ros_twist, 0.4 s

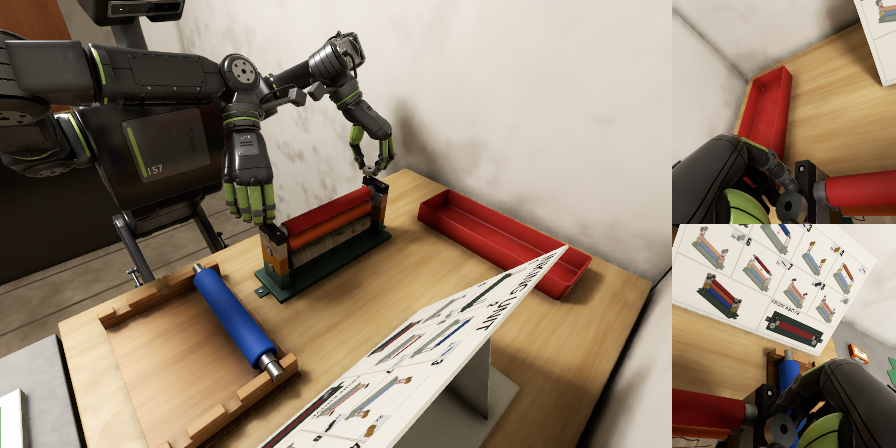R 428 39 987, 0 -1 -100, 91 -42 0, 19, tips 14 33 123, 22 68 126, 4 65 125, -12 61 122, -28 63 109. L 430 307 991, 0 0 -100, -89 -45 0, 18, tips 12 -34 123, 25 -67 125, 4 -66 125, -12 -62 122, -28 -64 109. Base. Camera 868 -193 1321, -59 55 -60, 67 74 3

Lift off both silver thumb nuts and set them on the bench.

right_twist: {linear: {x: 0.001, y: -0.004, z: 0.001}, angular: {x: 0.00, y: 0.02, z: 2.08}}
right_gripper: {position: 0.005}
right_thumb: {thumb_x: -0.010, thumb_y: -0.064, thumb_z: 0.053}
right_index: {index_x: 0.002, index_y: 0.045, index_z: 0.027}
right_middle: {middle_x: -0.001, middle_y: 0.023, middle_z: 0.011}
right_ring: {ring_x: 0.000, ring_y: 0.000, ring_z: 0.000}
right_little: {little_x: 0.000, little_y: 0.000, little_z: 0.000}
left_twist: {linear: {x: 0.005, y: -0.002, z: 0.000}, angular: {x: 0.01, y: -0.01, z: 2.06}}
left_gripper: {position: 0.005}
left_thumb: {thumb_x: -0.009, thumb_y: 0.066, thumb_z: 0.047}
left_index: {index_x: 0.001, index_y: -0.041, index_z: 0.022}
left_middle: {middle_x: -0.001, middle_y: -0.020, middle_z: 0.012}
left_ring: {ring_x: 0.000, ring_y: 0.000, ring_z: 0.000}
left_little: {little_x: 0.000, little_y: 0.000, little_z: 0.000}
cmd_vel: {linear: {x: 0.000, y: 0.000}, angular: {z: 0.000}}
